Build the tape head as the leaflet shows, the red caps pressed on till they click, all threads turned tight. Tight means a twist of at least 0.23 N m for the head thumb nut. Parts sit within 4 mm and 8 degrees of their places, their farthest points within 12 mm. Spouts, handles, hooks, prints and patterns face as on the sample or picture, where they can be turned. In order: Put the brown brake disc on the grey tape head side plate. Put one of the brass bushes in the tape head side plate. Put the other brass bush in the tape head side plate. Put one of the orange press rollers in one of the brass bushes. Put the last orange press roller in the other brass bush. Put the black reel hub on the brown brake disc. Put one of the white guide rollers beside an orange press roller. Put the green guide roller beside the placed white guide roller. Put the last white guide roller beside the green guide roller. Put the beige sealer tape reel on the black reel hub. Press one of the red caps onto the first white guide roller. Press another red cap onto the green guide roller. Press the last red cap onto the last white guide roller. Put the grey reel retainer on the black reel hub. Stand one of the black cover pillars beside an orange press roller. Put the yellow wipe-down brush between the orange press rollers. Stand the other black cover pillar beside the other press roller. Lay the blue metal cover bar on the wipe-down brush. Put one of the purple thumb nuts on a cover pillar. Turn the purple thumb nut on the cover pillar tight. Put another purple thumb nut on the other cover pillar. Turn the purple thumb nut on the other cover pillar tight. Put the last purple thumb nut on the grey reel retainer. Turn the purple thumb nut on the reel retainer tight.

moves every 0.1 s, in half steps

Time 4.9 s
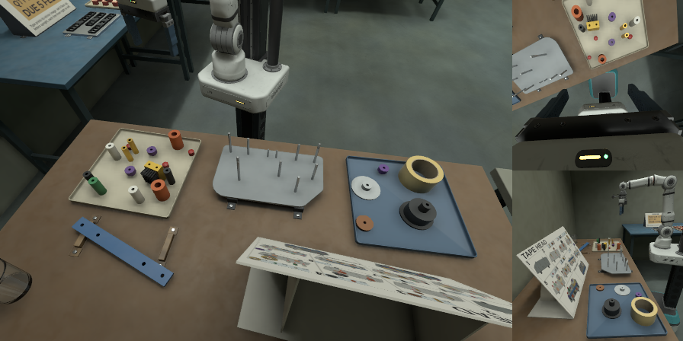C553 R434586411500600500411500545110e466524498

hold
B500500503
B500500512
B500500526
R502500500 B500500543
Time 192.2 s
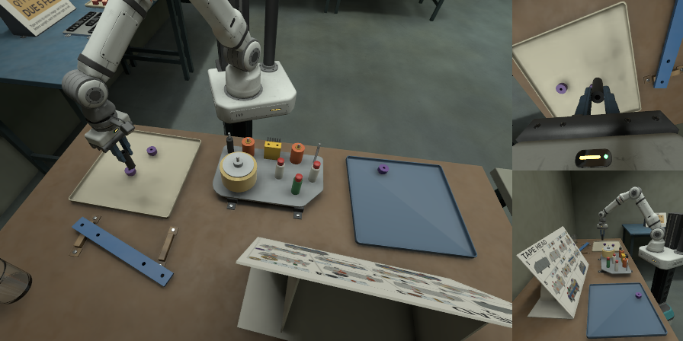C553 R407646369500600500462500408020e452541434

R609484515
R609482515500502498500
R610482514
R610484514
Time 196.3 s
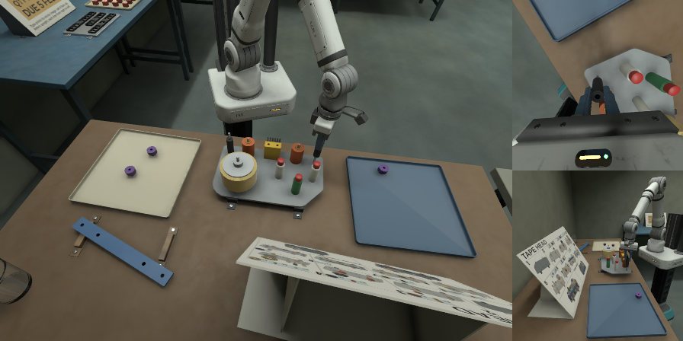C553 R552652388500600500455500411020e511532445

R498542500
R500536500
R500530500
R500522500
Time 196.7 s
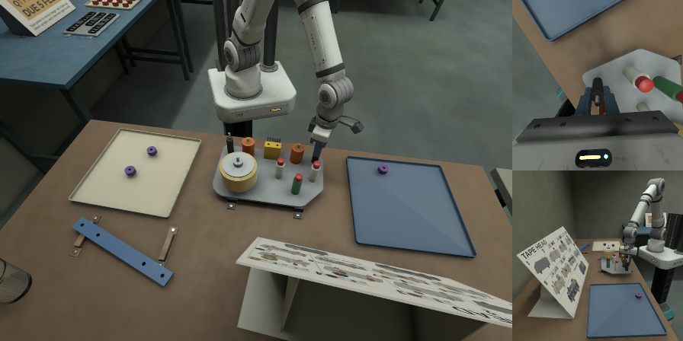C553 R552659387500600500455500411020e514535441

R500512500
hold
hold
R500500500500500500511
hold
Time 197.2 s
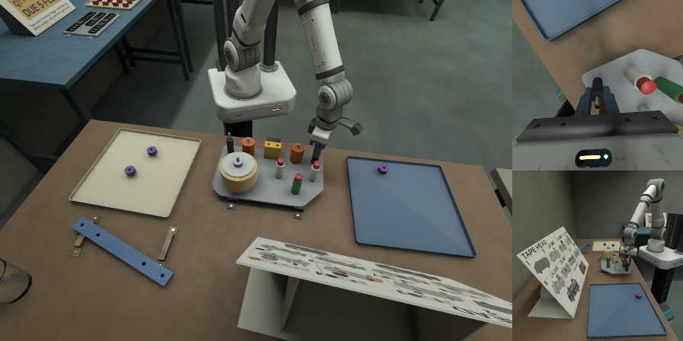C553 R552660387500600500455500411022e514535440

hold
hold
hold
hold
R500484500
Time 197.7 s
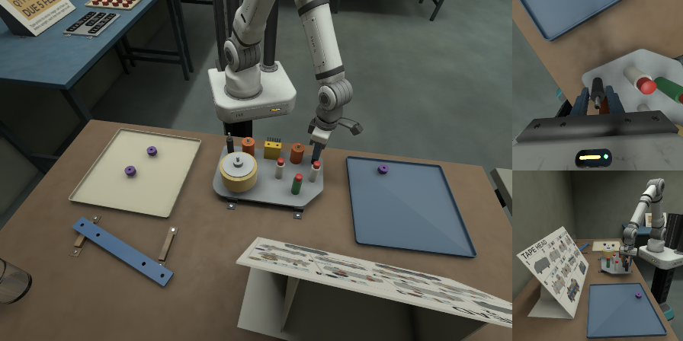C553 R552660387500600500455500411031e514535440

R500464500
R500438500
R498418501
R492404498
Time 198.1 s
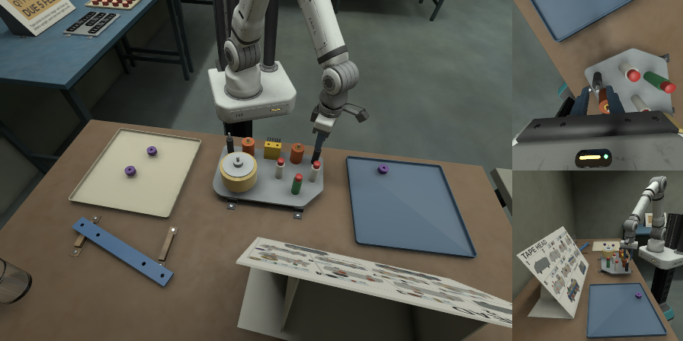C553 R551646387500600499455499411031e510531446

R480404489500500500523
R451432472
R422464457
R405492449
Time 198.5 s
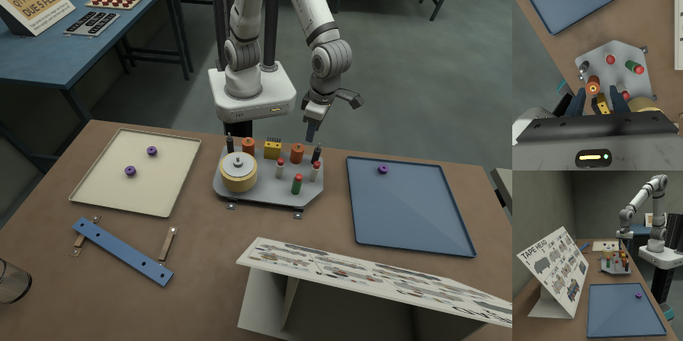C553 R539633381501600499455500411048e502528452

R404508447
R406516447
R404520447
R404520447
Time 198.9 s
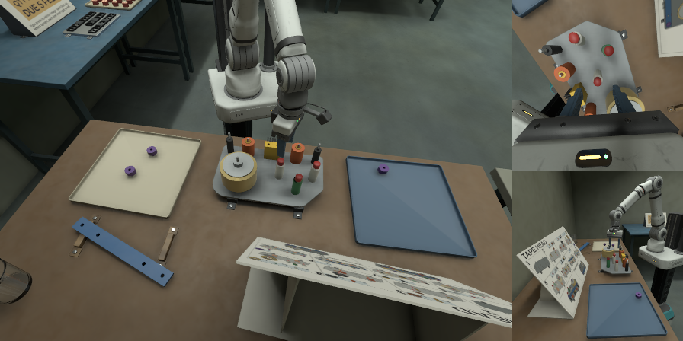C553 R519637370501600500455500411054e497529446

R403520448
R403520448
R404520447
R404520447
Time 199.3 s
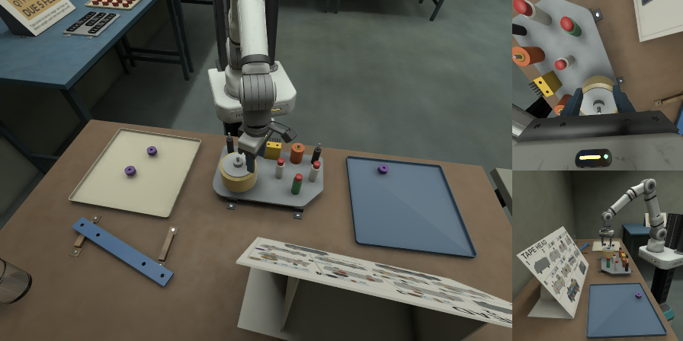C553 R498641359501600500455500411054e491532438

R405520449
R405520449
R405520449
R405520449
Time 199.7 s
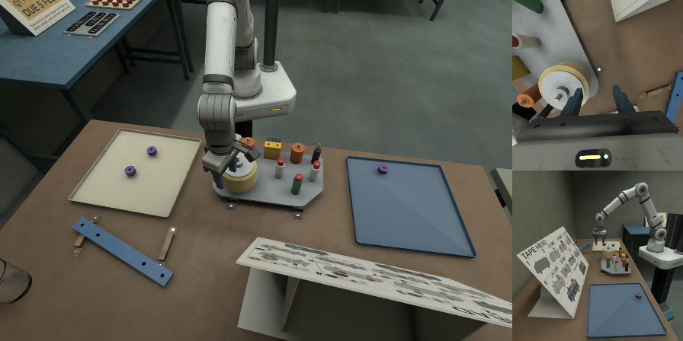C553 R478645348501600500455500411054e484537428

R403518448
R404518447500502502500
R405520449
R405520449
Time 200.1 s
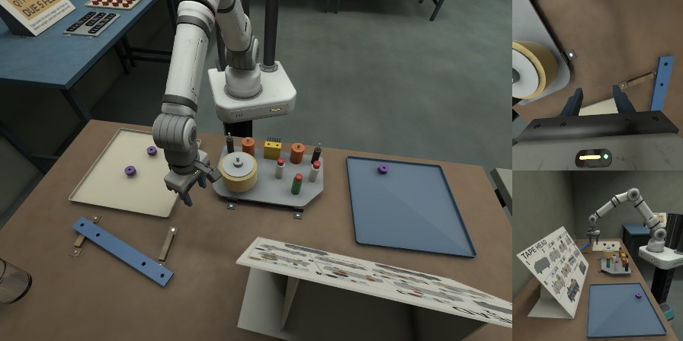C553 R460648338500600500454500411054e475545418

R405518449
R405520449
R405520449
R406520447
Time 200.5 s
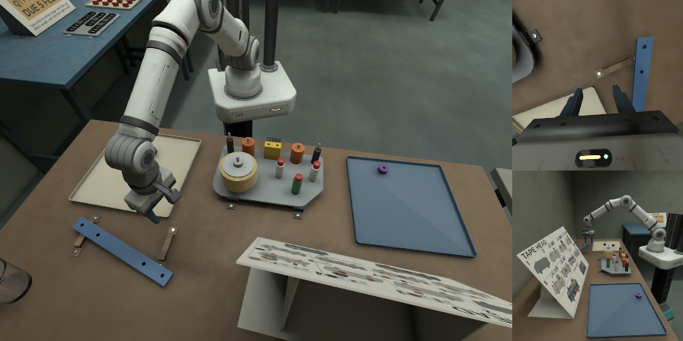C553 R437653326500600500454500411054e464557408

R406520447
R405522449
R407526451
R413532453
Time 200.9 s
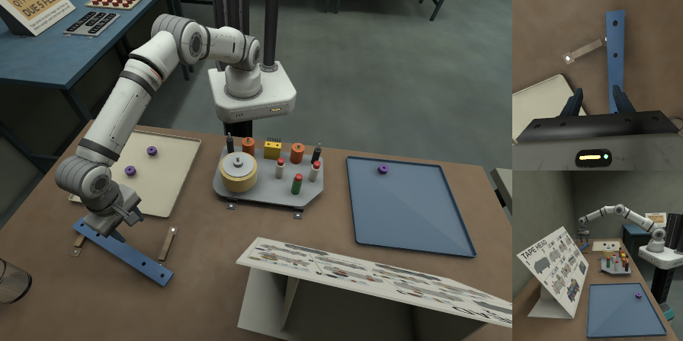C553 R420657316500600500454500411054e453574399

R424540457
R446548469
R469550482
R487538493
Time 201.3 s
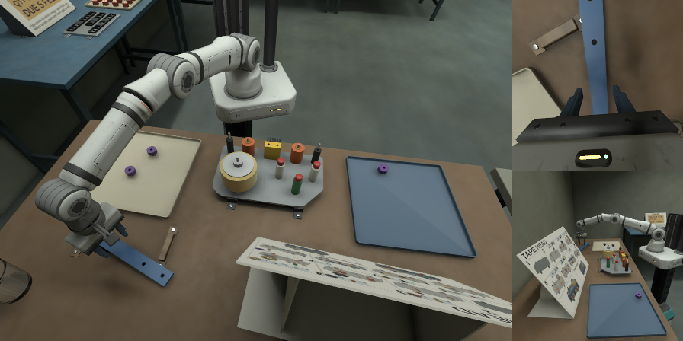C553 R407668310500600500454500411054e446594393

R496526499
R500512500
hold
hold
hold
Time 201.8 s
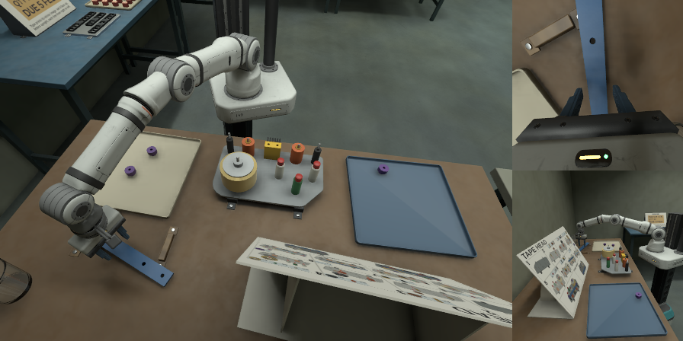C553 R407670309500600500454500411054e445596393

R502514500
R501528502
R501532502
R500522500
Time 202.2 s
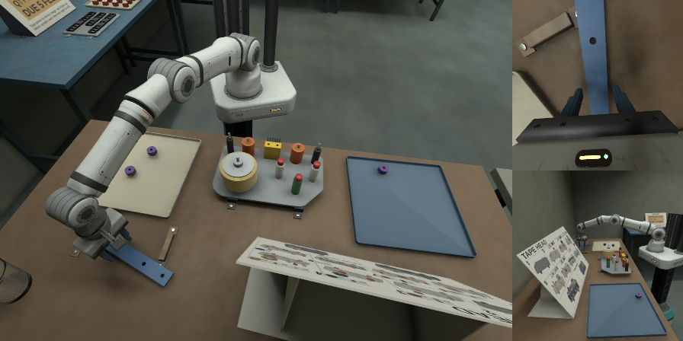C553 R407675310500600500454500411054e445597392

R500512500
hold
hold
hold
R500500500500500500460
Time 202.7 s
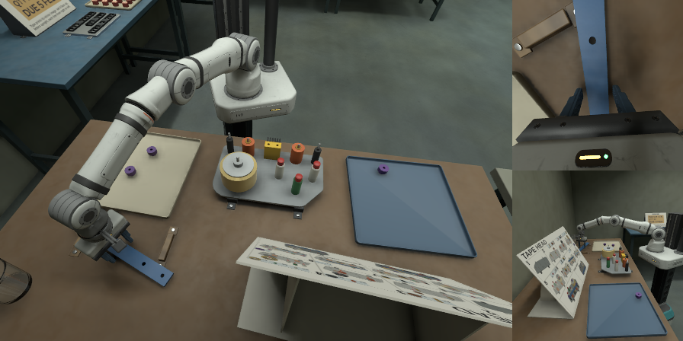C553 R407677309500600500454500411054e445598392

R500500500500500500460
R500500500500500500460
R500498502500500500460
R500498502500500500460
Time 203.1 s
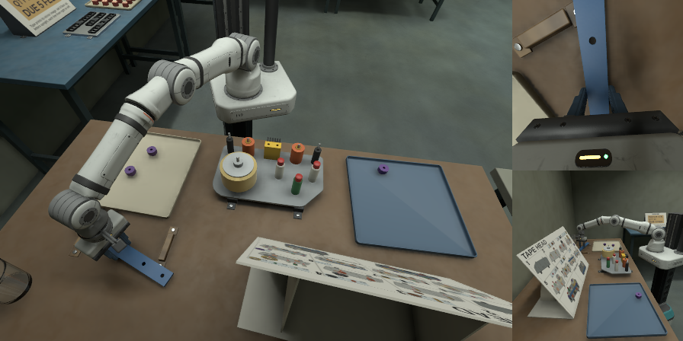C553 R407677310500600500454500411038e445598392

hold
hold
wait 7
R500480500
R503462503
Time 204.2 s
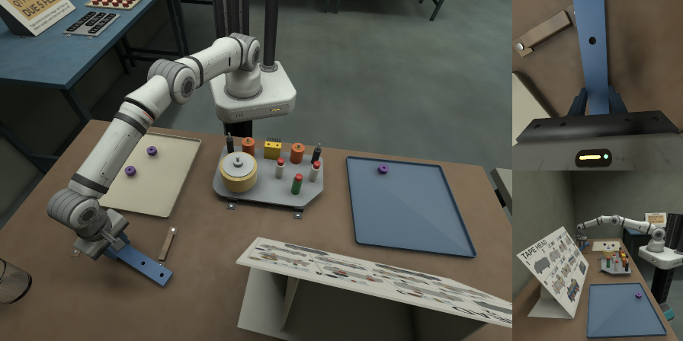C553 R407676310500600500454500411037e445598392

R519442515500498500500
R538432530500496500500
R559432547500494500500
R573442558500494498500
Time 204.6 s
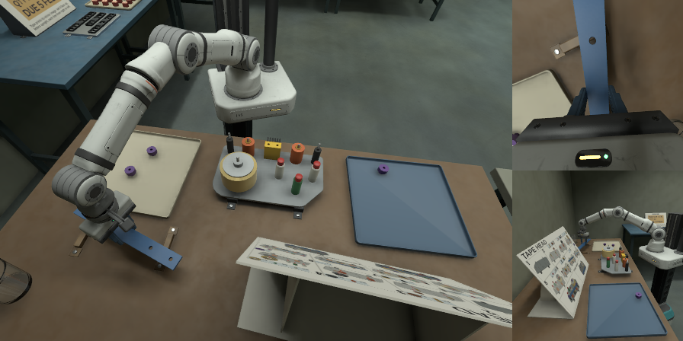C553 R417662317500600500457499410037e450579397

R581454564500494498500
R583460565500492498500
R585464567500492498500
R585466567500492498500
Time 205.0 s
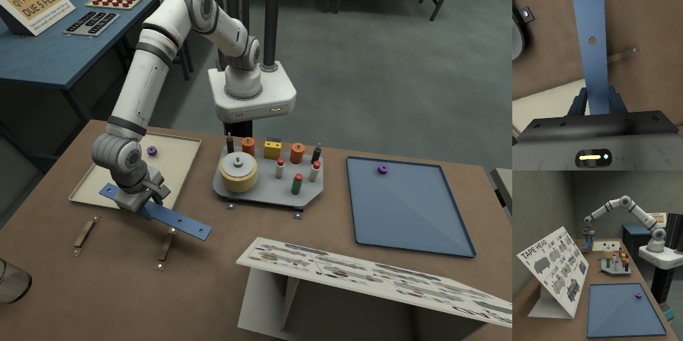C553 R434654331501600499462499408037e460558409

R585466567502492500500
R585466565502492500500
R585466565500492498500
R585466567500492498500
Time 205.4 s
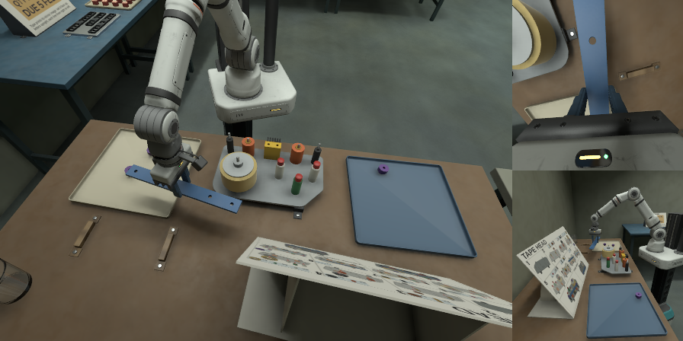C553 R450648343501600499467500406037e470544421

R585466567500494498500
R585466565500494498500
R585468565500492498500
R585468565502492499500
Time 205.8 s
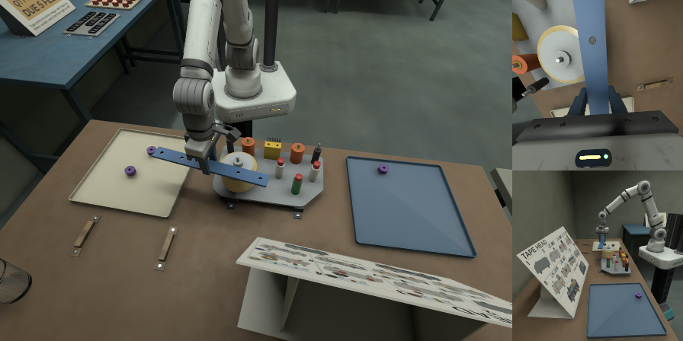C553 R471641359501600499473500404037e479534435

R585466565502492499500
R585466565500492498500
R585466567500492498500
R587466568500492498500
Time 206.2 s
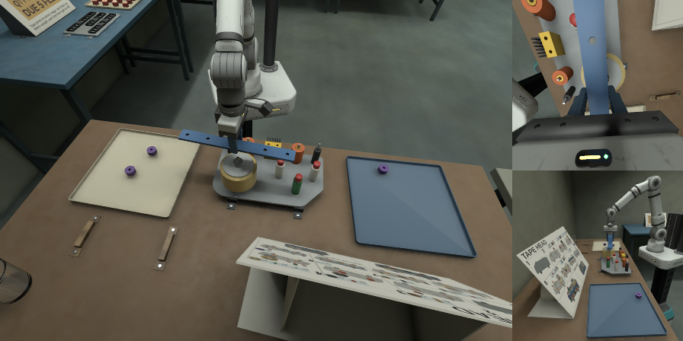C553 R489634373502600499478500402037e486527450

R587466566500492498500
R587468566502492499500
R587476566502492499500
R584490563500492498500
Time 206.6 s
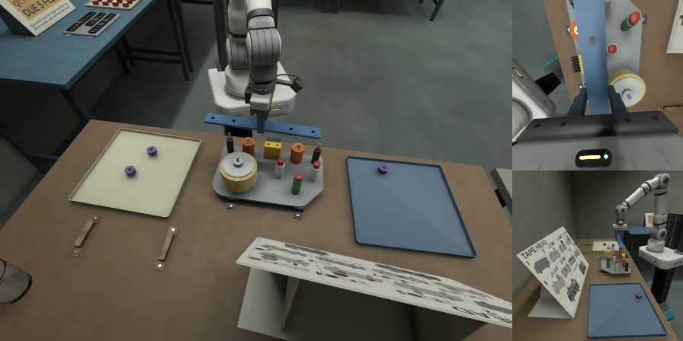C553 R507629387502600500484500401037e489524464

R567522549500494498500
R544556531
R522570513
R507564504
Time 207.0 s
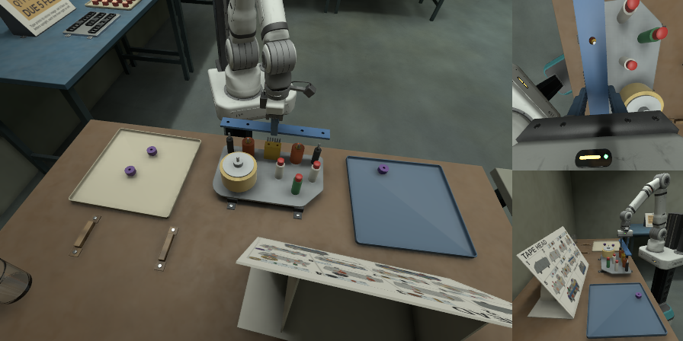C553 R515640393503600500486501401037e492524464

R500546500
R498528500
R500512500
R500502500
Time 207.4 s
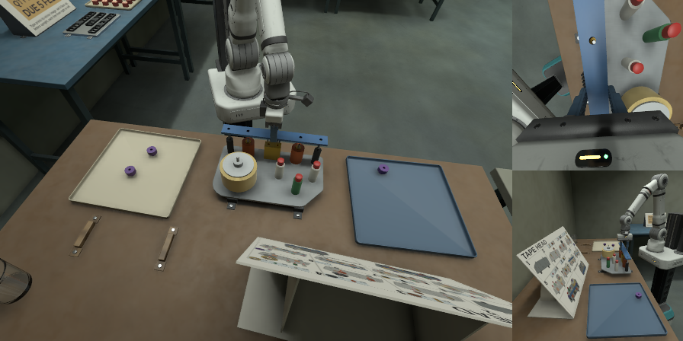C553 R515646393503600500486501401037e493525459

hold
hold
hold
R500502500
R500508498
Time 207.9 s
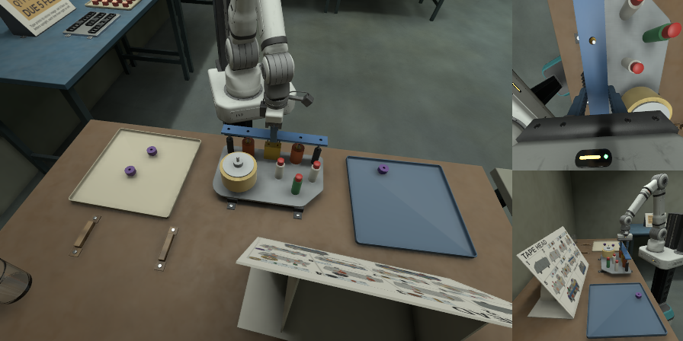C553 R515646393503600500486500401037e493525458

R500510498
R500508500
R500506502
R500508502
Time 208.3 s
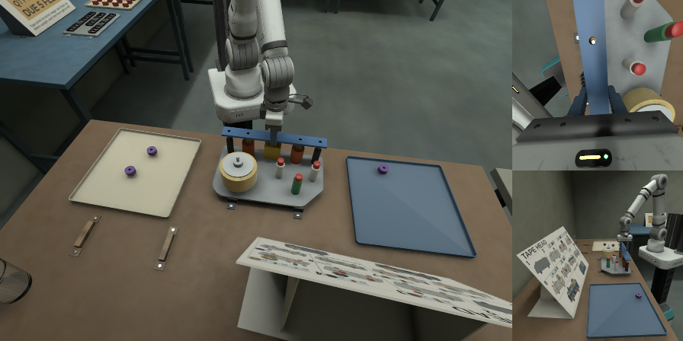C553 R515648393503600500486501401037e494526457

R500508500
R500506500
hold
hold
hold
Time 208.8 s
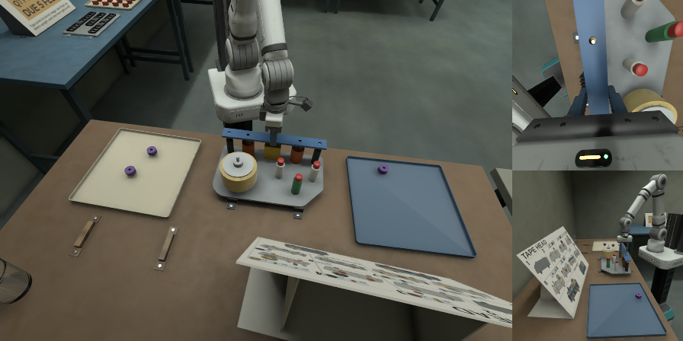C553 R515650393503600500486501401037e494526456

R500506500
R500512500
R500514500
R500514500
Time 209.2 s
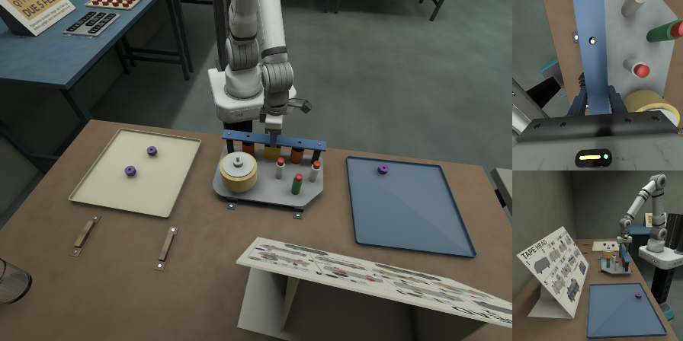C553 R515652393503600500486501401037e495526454

R500516502
R500516500
hold
R500502500
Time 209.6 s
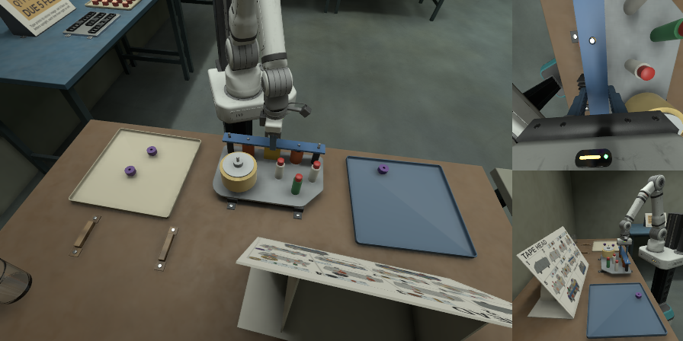C553 R515655393503600500486501401037e495527451

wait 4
R500500500
hold
hold
R500500500500498500510
R500500500500498500509
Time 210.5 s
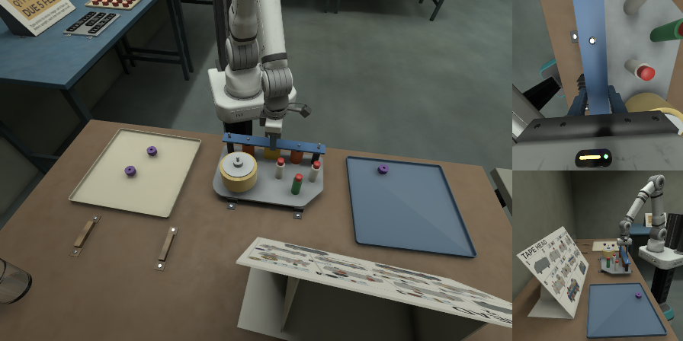C553 R515655393503600500486500401037e495527451

hold
hold
hold
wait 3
R500484500
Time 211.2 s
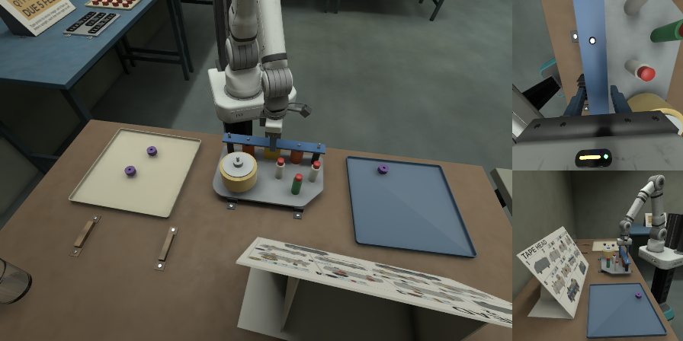C553 R515655393503600500487501401046e495527451

R498464500
R490440500
R474430498500500500503
R440444492500498500500
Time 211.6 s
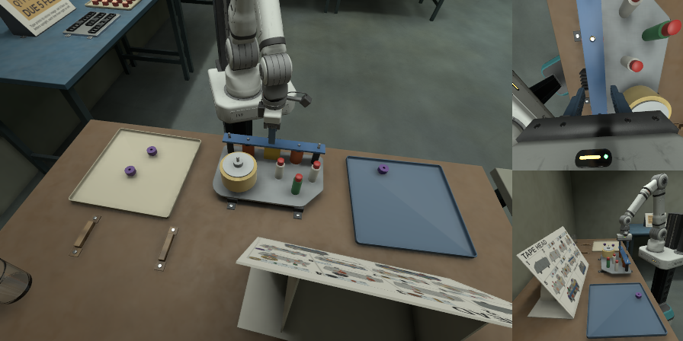C553 R513645393503600500487500401048e492525460

R409470487502496500500
R393496485501494502500
R389510484500494502500
R391516485500496502500
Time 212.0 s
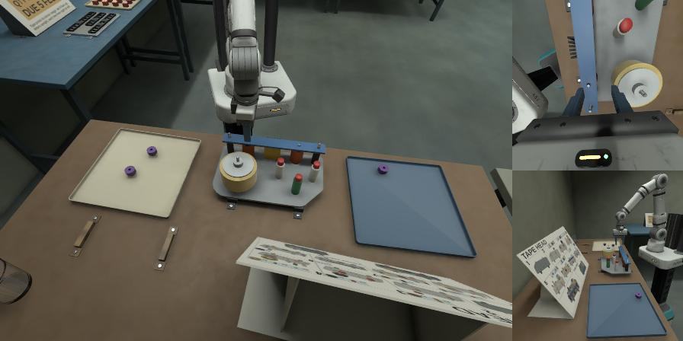C553 R492642390503600501490501400049e487525461

R389518484500496502500
R389520484500494502500
R389522484500494502500
R388522486500494502500
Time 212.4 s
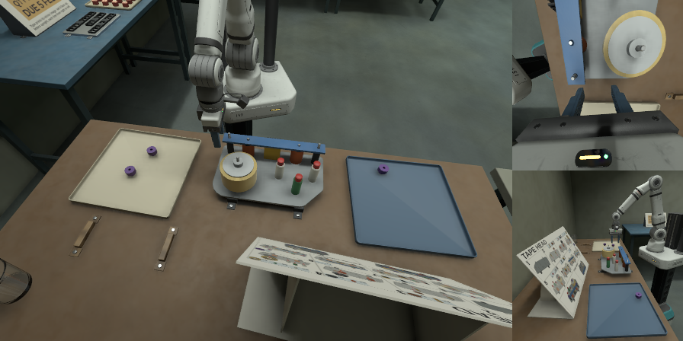C553 R469645387503600501494501400049e481526455

R389522484499494504500
R391520485
R391520485500496502500
R389522484500494502500
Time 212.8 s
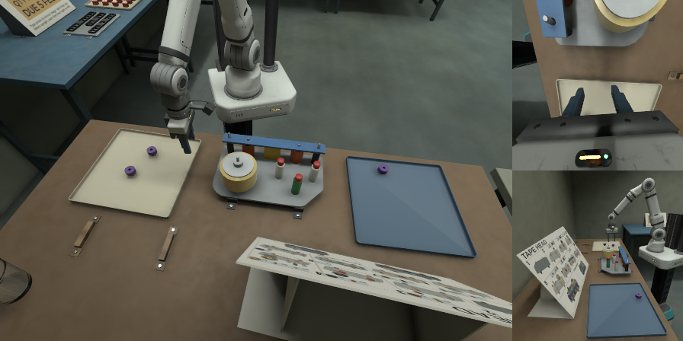C553 R449649384502600500497500400049e472529447

R389522484500494502500
R389522484500494502500
R390522486
R390524486499496504500
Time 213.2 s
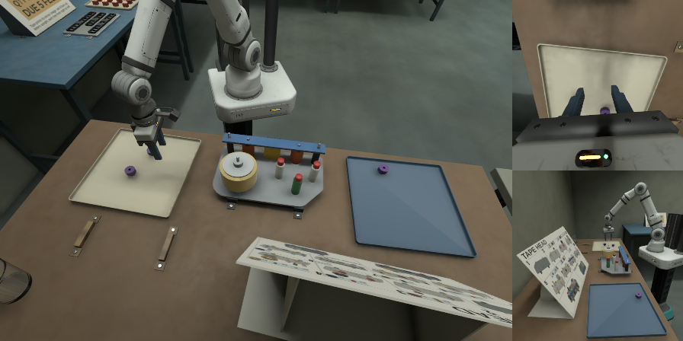C553 R422654381502600500501500400049e460535440

R393526485499494504500
R399530484500494502500
R407536486500496502500
R429542489500496502500
